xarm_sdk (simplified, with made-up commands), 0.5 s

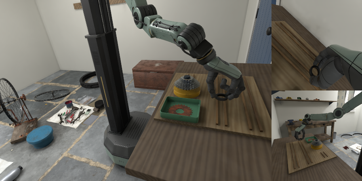R 665 -427 943, 0 0 -100, 99 15 0, 37, tips 20 28 149, 31 84 150, 8 85 150, -13 51 68. Base. Camera 598 -1046 1298, -38 79 -48, 92 37 -12
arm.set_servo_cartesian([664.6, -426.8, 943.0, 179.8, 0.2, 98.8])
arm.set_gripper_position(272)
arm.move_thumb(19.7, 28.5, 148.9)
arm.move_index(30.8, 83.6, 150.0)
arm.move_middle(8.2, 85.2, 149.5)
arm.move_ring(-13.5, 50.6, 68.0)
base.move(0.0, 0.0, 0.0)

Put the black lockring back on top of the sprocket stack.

arm.set_servo_cartesian([592.6, -360.6, 981.3, 179.8, -0.2, 128.2])
arm.set_gripper_position(161)
arm.move_thumb(20.5, 40.2, 146.8)
arm.move_index(30.0, 77.7, 148.9)
arm.move_middle(8.1, 79.5, 147.8)
arm.move_ring(-13.5, 50.6, 67.8)
